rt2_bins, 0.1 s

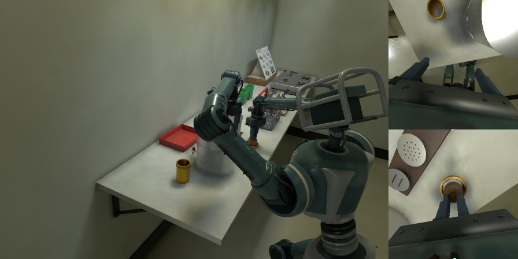R 577 -264 864, 0 0 -100, -12 -99 0, 16. L 380 171 1094, 0 0 -100, 0 -100 0, 110. Base. Camera -334 888 1574, 71 -56 -44, -59 -80 6

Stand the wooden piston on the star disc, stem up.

0 128 128 126 128 128 128 236 128 128 128 128 128 128 0 128 128 128
